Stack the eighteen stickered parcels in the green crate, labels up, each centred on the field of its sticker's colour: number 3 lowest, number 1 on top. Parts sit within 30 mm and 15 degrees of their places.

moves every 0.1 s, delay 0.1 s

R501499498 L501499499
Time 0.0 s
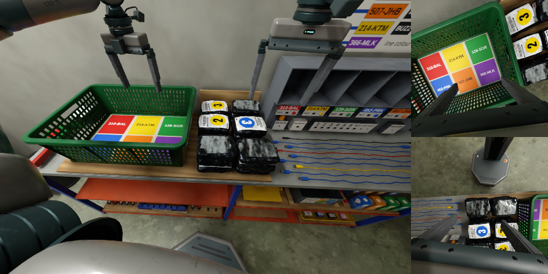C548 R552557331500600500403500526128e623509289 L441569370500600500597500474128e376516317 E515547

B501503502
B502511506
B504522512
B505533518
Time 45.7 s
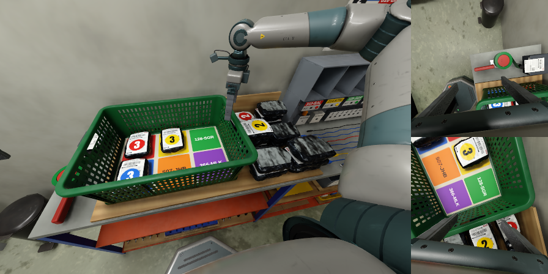C546 R534591372500600500524500597128e610517333 L367581284500600500480500598128e338532206 E482546

R557501500500477499500
R557502500500477499500
R557504500500477499500
R552514499500479500500e533521479
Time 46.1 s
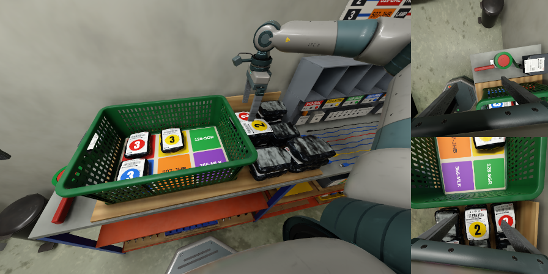C546 R553592373500600500496500600128e624524326 L367581284500600500480500598128e338532206 E482546

R544531499500482499500e527523483
R530536499500487499500e517519490
R516527499
hold
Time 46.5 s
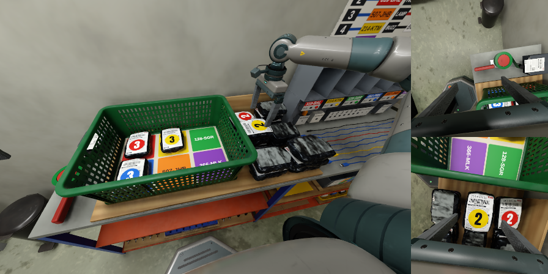C546 R565602373500600500479500598128e632531321 L367581284500600500480500598128e338532207 E482546

hold
R501499498500500500500
hold
R501499499
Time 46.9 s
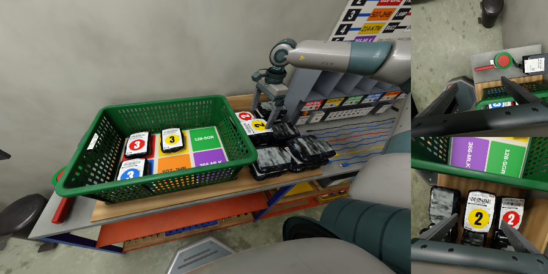C546 R565603373500600500479500598128e633531320 L367581284500600500480500598128e338532207 E482546

R500501499
R501511499500501500500
R502522498
R503531498500502500500
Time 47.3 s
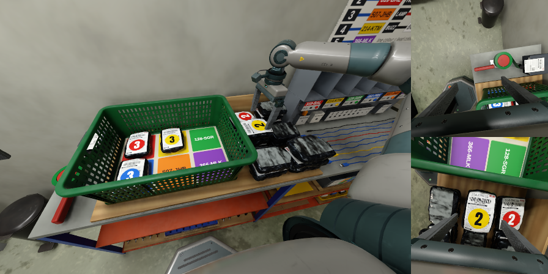C546 R565606372500600500479500598128e633533321 L367581284500600500480500598128e338532207 E482546

R502533499
R501531499
R500528499
R500525499
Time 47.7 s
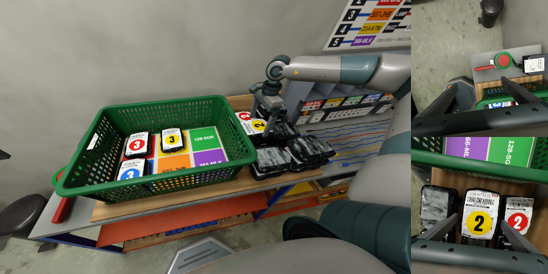C546 R566617372500600500480500598128e633537322 L367581284500600500480500598128e338532206 E482546

R500523499
R500515499
hold
hold
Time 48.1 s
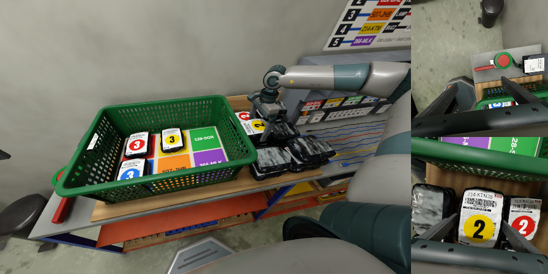C546 R566623372500600500480500598128e633539322 L367581284500600500480500598128e338532206 E482546

R501500499
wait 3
R500499499
R499499499
hold
hold
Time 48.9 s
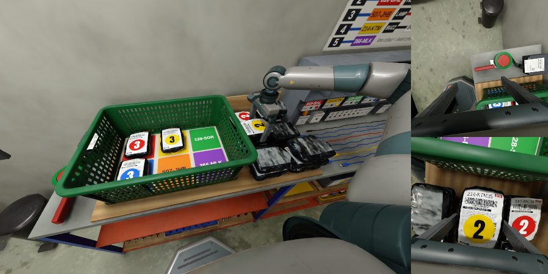C546 R566623372500600500480500598128e633539323 L367581284500600500480500598128e338532207 E482546

hold
hold
R500499499500500500460
R500499499500500500460e497496502
R500499499500500500460
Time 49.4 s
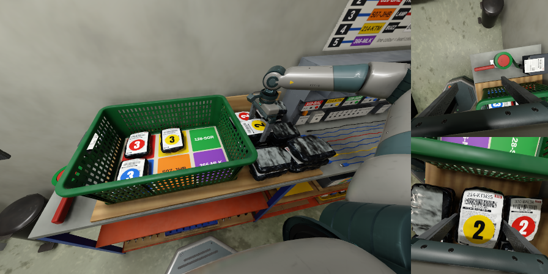C546 R565623372500600500480500598114e632539323 L367581284500600500480500598128e338532207 E482546

R501499499500500500490
R501487499500500500490
R501464499500500500490
R499441500
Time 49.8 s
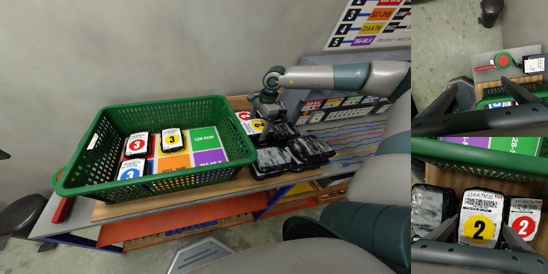C546 R566622372500600500480500598114e633537322 L367581284500600500480500598128e338532206 E482546

R497427499e498475495
R489428498500504500500e490471501
R477434498500509500500e481468508
R463449499500516500500e471468516
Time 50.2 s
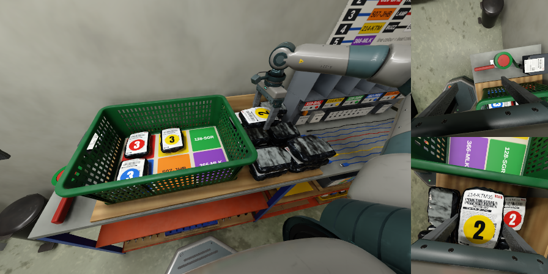C546 R564599372500600500483500598114e631529321 L367580284500600500480500598128e338532207 E482546

R451467499500520500500e463470522
R444484498500523500500e458474525
R441493498500524500500e455478526
R440497498500525501500e453481525
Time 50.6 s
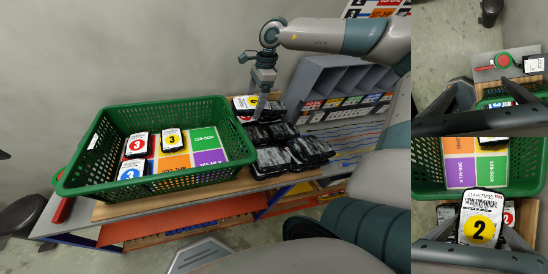C546 R548589372501600500506500600114e618520329 L367581284500600500480500598128e338532206 E482546

R440498498501525501500e451482524
R440498498501525501500e450484522
R441498498501524501500e448484520
R441498498500524501500e446486518
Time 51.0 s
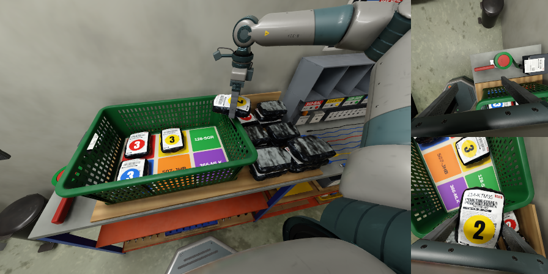C546 R527589372501600500535500594114e601513336 L367581284500600500480500598128e338532206 E482546

R441498498500524501500e445487516
R441498498500525500500e443488515
R441498499501525500500e442490513
R441499498501525500500e442491510
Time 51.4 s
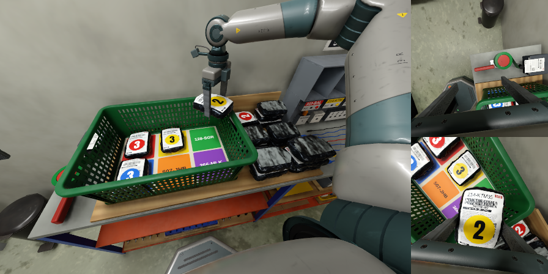C546 R507589372501600499561500580114e583509341 L368581284500600500480500598128e339532206 E482546

R441499498501524501500e442493507
R441498498501524501500e441494505
R442498498501525501500e441496503
R442498499501525501500e440497501
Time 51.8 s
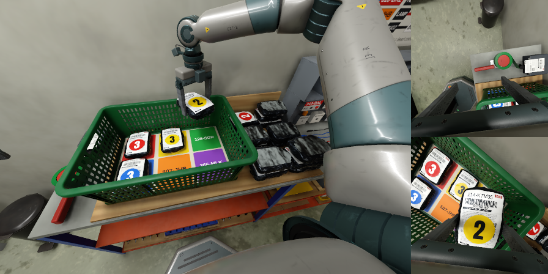C546 R487589371501600499581500559114e563506343 L368581284500600500480500598128e339532206 E482546

R442499499501525501500e439500499
R443505499501524501500e440504498
R446517498500522501500e441512499
R456534498500518501500e451520502
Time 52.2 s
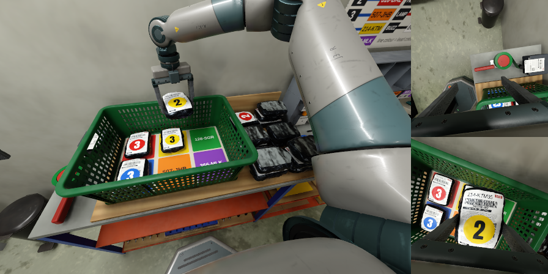C546 R467590371501600500594499533114e543507343 L368581284500600500480500598128e339532206 E482546

R472551499501512501500e465528507
R488564499
R498569500
R502558499
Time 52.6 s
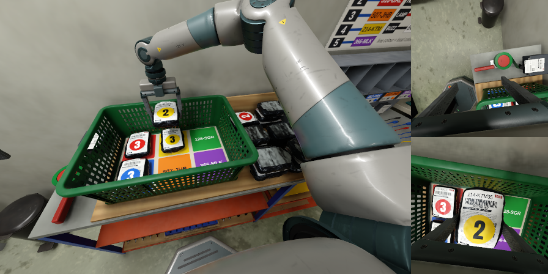C546 R457608371500600500598500519114e535517345 L368581284500600500480500598128e339532206 E482546

R502535499500500500500
hold
hold
R502498499
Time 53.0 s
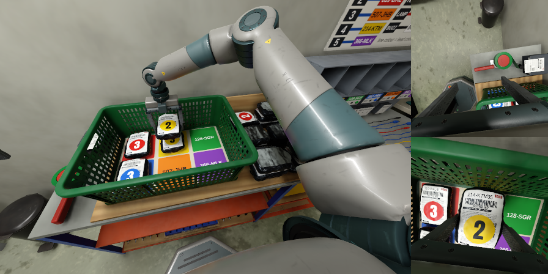C546 R457620371500600500598500519114e533522347 L368581284500600500480500598128e339532206 E482546

hold
hold
hold
hold
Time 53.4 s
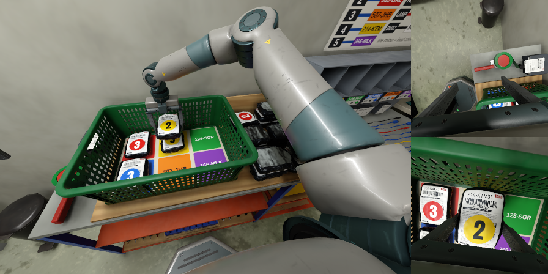C546 R457620371500600500598500519114e533522347 L368581284500600500480500598128e339532206 E482546

R502497499
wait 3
R502511500
R502524500
R502531499
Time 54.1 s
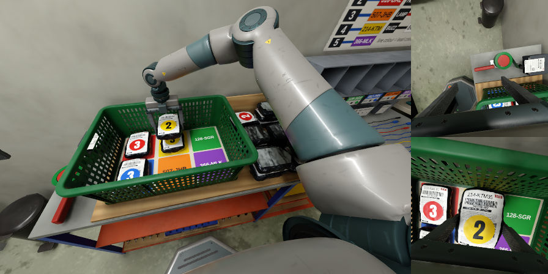C546 R458622371500600500598500519114e533524348 L368581284500600500480500598128e339532206 E482546

R501528499
R501521499
R502516499
R501509499
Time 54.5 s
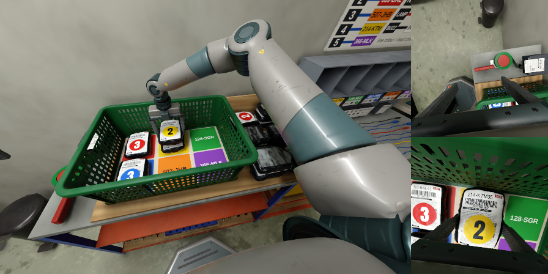C546 R458632371501600500598500519114e532529349 L368581284500600500480500598128e339532206 E482546

hold
R501500499
hold
hold
R502501499500500500514
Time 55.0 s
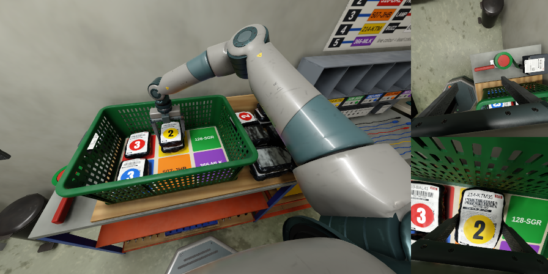C546 R458633371500600500598500519114e532529349 L368581284500600500480500598128e339532206 E482546

hold
hold
hold
R501487499
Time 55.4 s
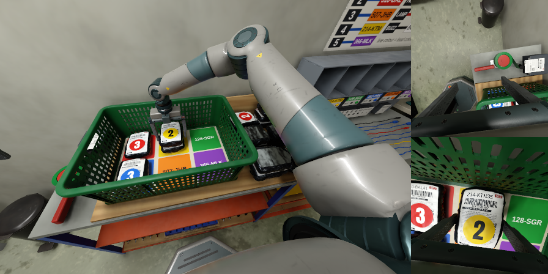C546 R458634371500600500598500519128e532530349 L368581284500600500480500598128e339532206 E482546

R501466499
R501445500e504470492
R501433500
R502429499
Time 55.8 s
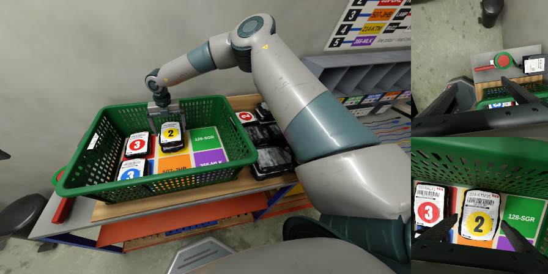C546 R458620371500600500598500519128e534521347 L368581284500600500480500598128e339532206 E482546

R504429498500499500500
R514433497500496500500
R527440494500492500500
R543453491500488500500
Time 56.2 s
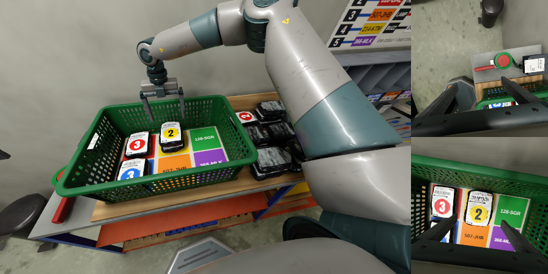C546 R461597371500600500597500523128e540509343 L368581284500600500480500598128e339532206 E482546

R556469488499484500500
R564485487499482499500e561489498
R568495486499480499500e564494497
R569500486500480499500
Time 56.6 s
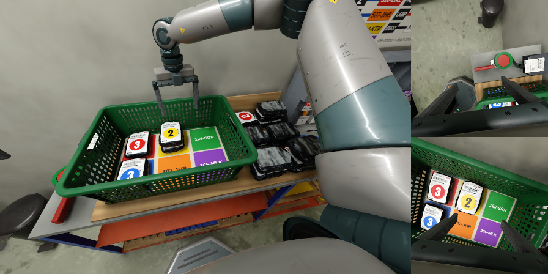C546 R480589367500600500591500542128e560504342 L368581284500600500480500598128e339532206 E482546

R570501485499480500500
R570501485499480500500
R570501485499480500500
R570501485500480499500e565511485
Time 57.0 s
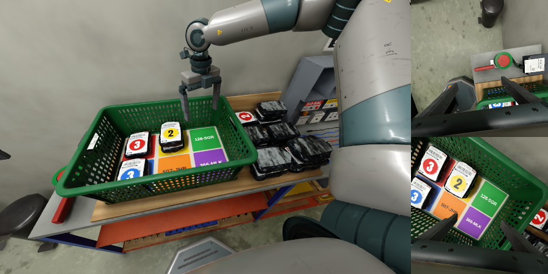C546 R503590362499600500579500562128e584505339 L368581284500600500480500598128e339532206 E482546

R570501486500480499500e564512481
R570501486500480499500e564515478
R570502486499480499500e564520476
R570501485499480499500e563523473
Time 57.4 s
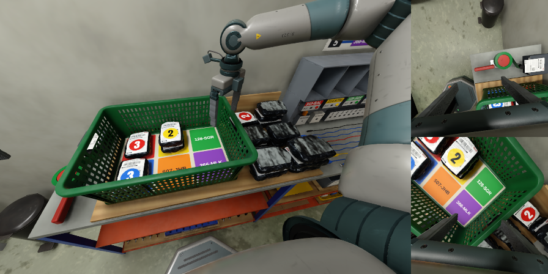C546 R526590358500600501562500579128e607510332 L367581284500600500480500598128e339532206 E482546

R570502485499479499500e561526470
R569501485499480499500e560529466
R569501485500480499500e557532463
R569501486500480499500e554535461
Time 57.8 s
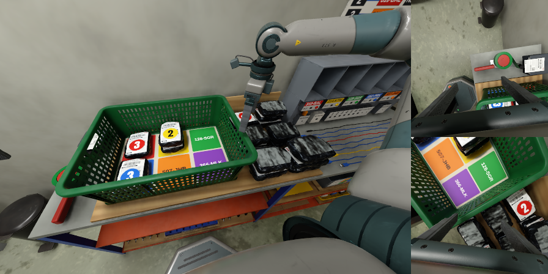C546 R549591353500600500541500591128e628520320 L367581284500600500480500598128e338532206 E482546

R570501486500480499500e551537458
R570501486499480499500
R570501485499480499500
R569501485499480499500
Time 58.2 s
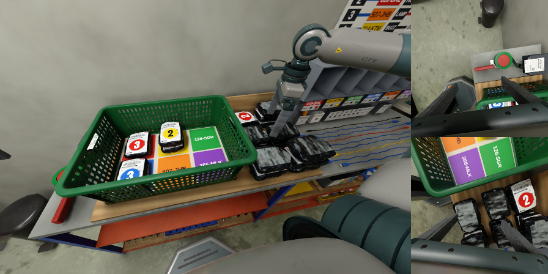C546 R572591348499600500519500598128e645534305 L367581284500600500480500598128e338532207 E482546

R569501485500480499500
R569504486500480499500
R569508486500480499500
R563519487499482499500
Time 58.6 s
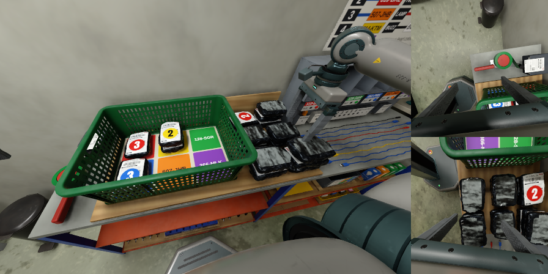C546 R595592344499600501495499600128e656552289 L367581284500600500480500598128e338532207 E482546

R553533489499485498500
R537536492500490498500
R521525495500494498500
hold
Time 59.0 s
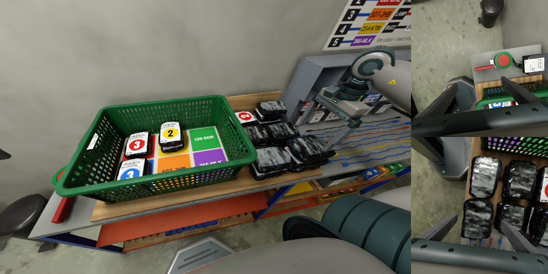C546 R609603341499600500480500598128e659565278 L367581284500600500480500598128e338532207 E482546

hold
hold
hold
hold
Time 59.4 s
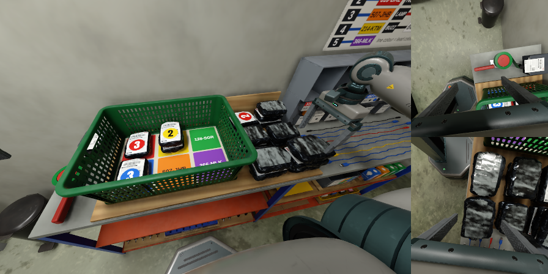C546 R610604341500600500480500598128e659565278 L367581284500600500480500598128e338532207 E482546

hold
R499499499
hold
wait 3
R501514498
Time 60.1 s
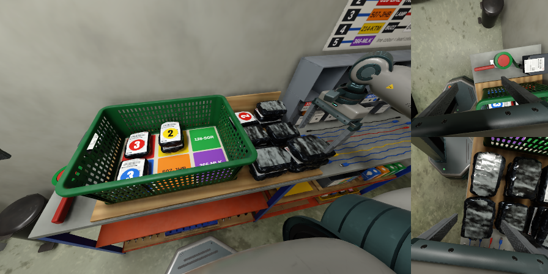C546 R610603341500600500480500598128e659565278 L367581284500600500480500598128e338532207 E482546

R502528498500499500500
R502538497e504503486
R502538498
R501535498
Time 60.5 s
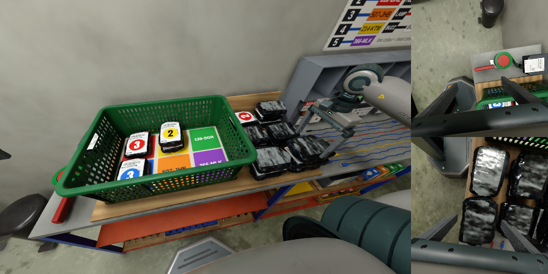C546 R610614340500600500479500598128e660566275 L367581284500600500480500598128e338532207 E482546

R500530499
R500520499
R500510499
hold
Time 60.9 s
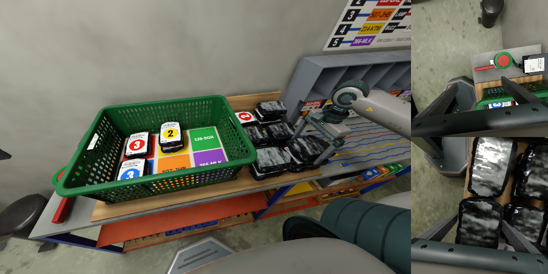C546 R610623340500600500479500598128e661566273 L367581284500600500480500598128e338532207 E482546

hold
hold
R500499500500500500460
R500499500500500500460
R500499499500499500460
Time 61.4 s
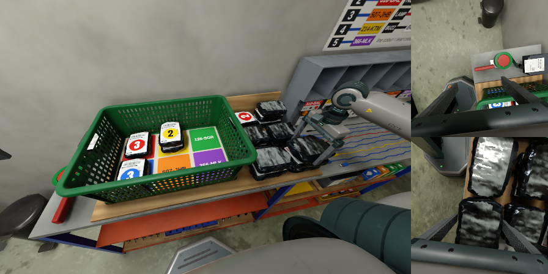C546 R610623340500600500479500598120e661566273 L367581284500600500480500598128e338532207 E482546

R500499499500499500490
R500487499500500500490 L510496504501500497500
R499465499500500501490 L529491512502500493500
R494444500500500503500 L546486520502500489500
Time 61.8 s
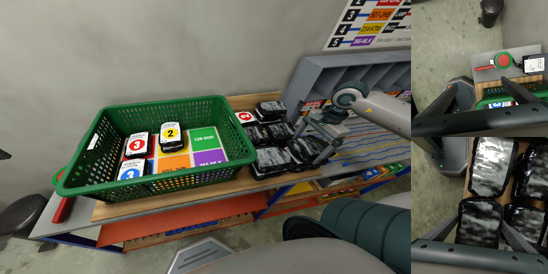C546 R610621340500600500479500598120e660566273 L369580285501600500480500598128e338531208 E482546

R486432501499500508500e496489518 L556483524503500486500e506479526
R475437502497500513500 L560482525503500485500e507478527
R466448502496500519500 L560482526503500484500e507480527
R460458502496500522500 L561481526503500484500e507483528
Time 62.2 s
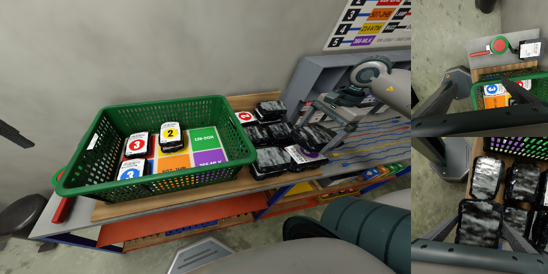C546 R605601341490599498479500598120e659562279 L387575293516599503480500598128e340523217 E482546

R457465503496500524500 L560481526504500484500e508485529
R456467503495500524500 L561481525504500484500e508487529
R456467503495500524500 L560480526504500484500e509487529
R457466503495501524500 L560481526503500484500
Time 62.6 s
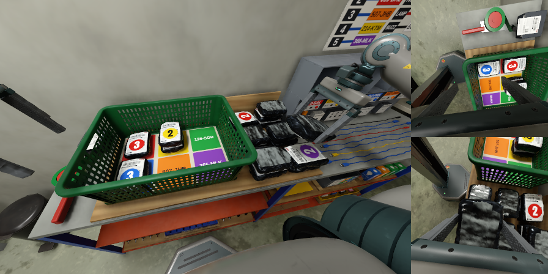C546 R591590342464593492479500598120e658559282 L407569302532594506481500598128e343518227 E482546

R457466503495501525500 L560481526504500484500
R457466503495501525500 L560480526504500484500
R458466503495500525500 L559479526504500484500e511493531
R458465503496500525500 L559479526504500484500e512493532
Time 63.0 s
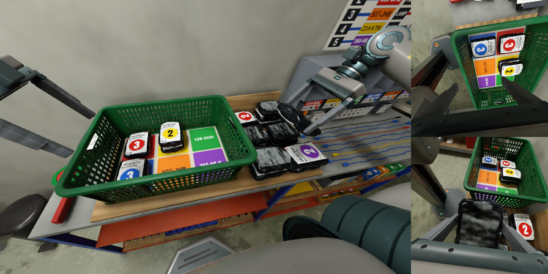C546 R577579343439578487480500598120e658557284 L428562311548587509481500598128e347515238 E482546

R458464503496501525500 L559479525503500484500e513494533
R458464503495501525500 L559479525504500484500e513498534
R459464504495501524500 L559479526504500484500e514499535
R459464504495500525500 L559479526504499484500e515501536
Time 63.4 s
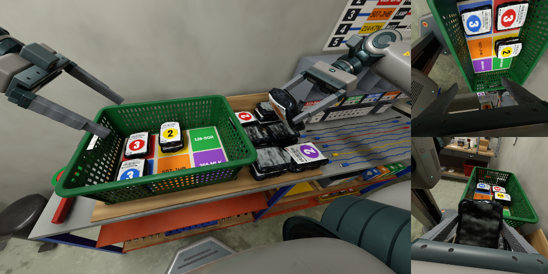C546 R563568345420557484480499598120e657556286 L448556320563577512481500598128e351513249 E482546

R460464504495501525500 L559479526503499484500e517502537
R460464504495501525500 L558479526503499484500e518504538
R461463504495501525500 L558478526504500484500e519506539
R461463504495500525500 L558477526504500484500e520507539
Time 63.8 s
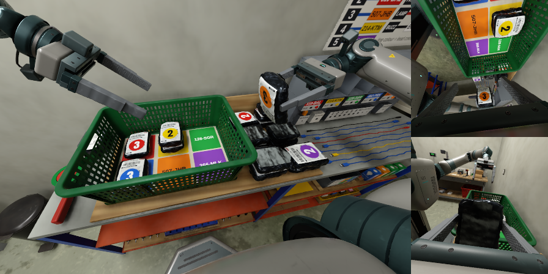C546 R549557346407532481480499598120e656554289 L468549329575565514481501598128e358513261 E482546

R462463503495500525500 L558478525504500484500e522509540
R462463503495500524500 L557478525504500484500e524511540
R463463504495501524500 L557478526504499484500e526512540
R463463504494501524500 L557479525504499484500e528515541
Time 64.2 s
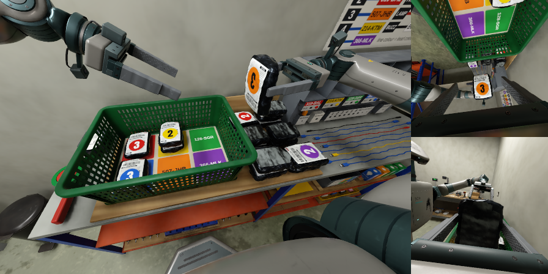C546 R537545348402503480480499598120e653551294 L487542338585550516481500598128e366515274 E482546

R464464504494501525500 L557480524503499485500e530516541
R468468505495501522500 L556487521503500487500e532514539
R474474504496501518500 L554495518502500491500e535509536
R482482502497501512500 L549503514
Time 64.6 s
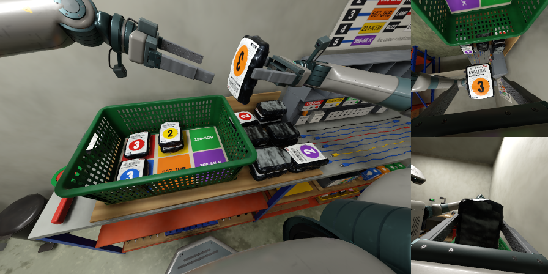C546 R525534350405476481480500598120e648548302 L507537346592536517481501598128e377519287 E482546

R490489500 L544508509501499497500
R496494498499500503500 L538510506
L534511505
L525508504
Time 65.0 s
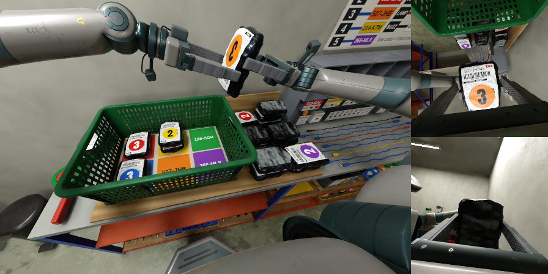C546 R522531350407468482481500598120e647547304 L522540350593533518481501598128e387518295 E482546

L515505502
hold
hold
hold
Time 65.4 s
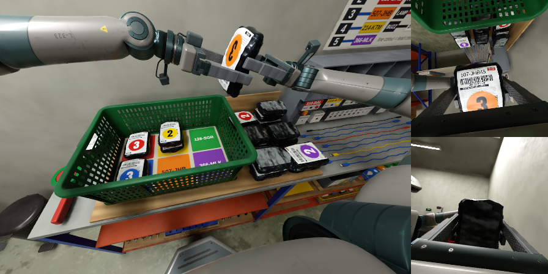C547 R522531350407468482481501598120e647547304 L527542351593533518480501598128e390518297 E482546

hold
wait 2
L498499498
R498497497
hold
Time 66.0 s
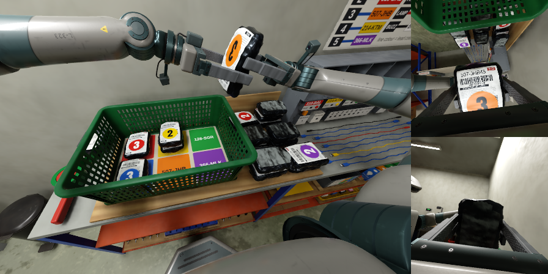C546 R522531350407468482481501598120e647547305 L527542351593533518480500598128e390518297 E482546

hold
hold
hold
L499498498500500500460
L499498498500500500460
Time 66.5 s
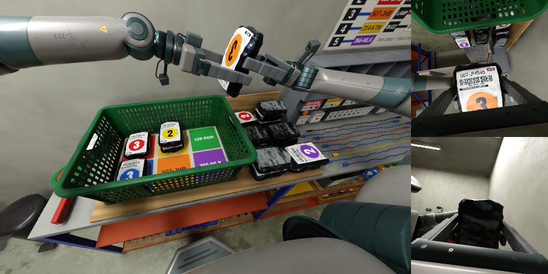C546 R522530350407468482481501598120e647547305 L527542351593533518480500598126e390518297 E482546

L499498498500500500490
L499499499501500500490
L499499499500500500490
hold
L499498498500500500500
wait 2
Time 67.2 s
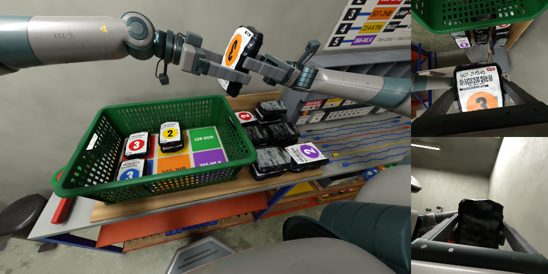C546 R522530350407467482481501598120e647547305 L527542351593533518480500598120e390518297 E482546

hold
R500499498501500500510
hold
hold
hold
